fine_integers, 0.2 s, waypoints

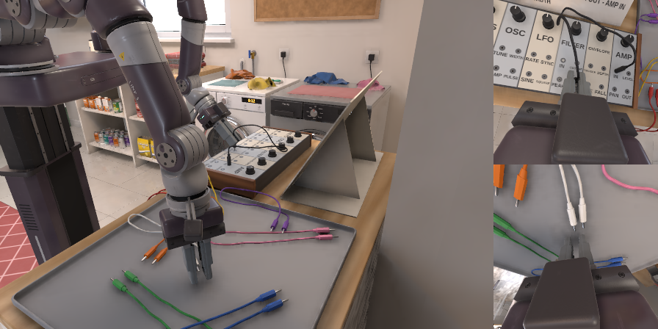R 494 -417 887, 6 -9 -99, 84 55 0, 15. L 458 78 943, 65 -24 -72, -35 -94 0, 9. Base. Camera 655 -825 1286, -16 89 -42, 99 16 -3
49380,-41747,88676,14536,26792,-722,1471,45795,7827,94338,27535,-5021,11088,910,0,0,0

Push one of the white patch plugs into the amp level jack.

48696,-40749,87997,14529,26784,-733,1471,45813,7826,93892,27554,-5018,11060,0,-7,12,0
